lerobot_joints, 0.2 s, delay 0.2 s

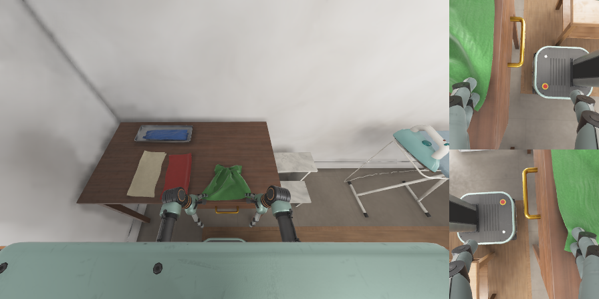R joints -16 -5 98 16 -82 -4, 315 -134 819, 0 36 -93, 100 0 0, 126, tips 0 -75 145, 12 74 147, -12 74 146. L joints -17 -7 97 16 -81 -5, 312 110 819, 1 -37 -93, -100 1 -1, 126, tips 0 75 145, 12 -74 147, -12 -72 147. Torso joints 877. Base. Head 0 55. Camera 123 -6 1633, 57 0 -82, 0 -100 0
{"right_j1.pos": -16.5, "right_j2.pos": -4.6, "right_j3.pos": 97.7, "right_j4.pos": 16.4, "right_j5.pos": -82.1, "right_j6.pos": -3.7, "right_grip.pos": 100, "right_thumb_x.pos": 0.0, "right_thumb_y.pos": -75.0, "right_thumb_z.pos": 144.9, "right_index_x.pos": 11.5, "right_index_y.pos": 74.0, "right_index_z.pos": 146.5, "right_middle_x.pos": -11.5, "right_middle_y.pos": 74.1, "right_middle_z.pos": 146.4, "left_j1.pos": -17.3, "left_j2.pos": -6.9, "left_j3.pos": 97.5, "left_j4.pos": 15.7, "left_j5.pos": -80.7, "left_j6.pos": -5.2, "left_grip.pos": 100, "left_thumb_x.pos": 0.0, "left_thumb_y.pos": 74.8, "left_thumb_z.pos": 145.5, "left_index_x.pos": 11.5, "left_index_y.pos": -74.1, "left_index_z.pos": 146.7, "left_middle_x.pos": -11.5, "left_middle_y.pos": -72.1, "left_middle_z.pos": 147.0, "t1.pos": 876.9, "forward.pos": 0.0, "left.pos": 0.0, "turn_left.pos": 0.0, "pan.pos": 0.1, "tilt.pos": 54.9}

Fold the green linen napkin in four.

{"right_j1.pos": -18.1, "right_j2.pos": -4.8, "right_j3.pos": 99.7, "right_j4.pos": 16.5, "right_j5.pos": -80.2, "right_j6.pos": -4.7, "right_grip.pos": 96, "right_thumb_x.pos": 0.0, "right_thumb_y.pos": -68.1, "right_thumb_z.pos": 147.0, "right_index_x.pos": 11.5, "right_index_y.pos": 69.7, "right_index_z.pos": 148.3, "right_middle_x.pos": -11.5, "right_middle_y.pos": 69.5, "right_middle_z.pos": 147.9, "left_j1.pos": -18.3, "left_j2.pos": -7.1, "left_j3.pos": 98.8, "left_j4.pos": 15.5, "left_j5.pos": -79.5, "left_j6.pos": -5.9, "left_grip.pos": 95, "left_thumb_x.pos": 0.0, "left_thumb_y.pos": 69.3, "left_thumb_z.pos": 145.5, "left_index_x.pos": 11.5, "left_index_y.pos": -68.8, "left_index_z.pos": 146.8, "left_middle_x.pos": -11.5, "left_middle_y.pos": -68.2, "left_middle_z.pos": 146.9, "t1.pos": 876.7, "forward.pos": 0.0, "left.pos": 0.1, "turn_left.pos": 0.0, "pan.pos": 0.1, "tilt.pos": 54.9}
